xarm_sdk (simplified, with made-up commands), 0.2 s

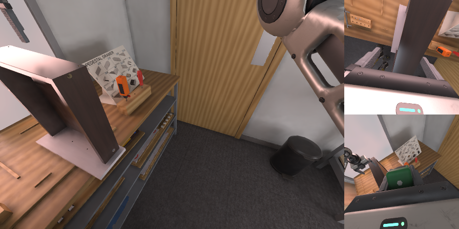R 515 8 709, 69 47 -54, 56 -83 0, 42. L 520 384 460, 2 3 -100, 88 -47 0, 110. Base. Camera 124 -9 540, 75 -8 -66, -10 -99 0
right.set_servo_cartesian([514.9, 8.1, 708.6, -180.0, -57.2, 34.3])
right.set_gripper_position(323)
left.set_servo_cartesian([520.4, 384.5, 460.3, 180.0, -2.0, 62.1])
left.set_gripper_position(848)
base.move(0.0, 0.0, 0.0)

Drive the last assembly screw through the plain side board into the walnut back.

right.set_servo_cartesian([513.6, 8.9, 710.0, -180.1, -57.3, 34.3])
right.set_gripper_position(245)
left.set_servo_cartesian([519.5, 385.5, 460.3, 179.9, -2.0, 62.1])
left.set_gripper_position(850)
base.move(0.0, 0.0, -0.8)
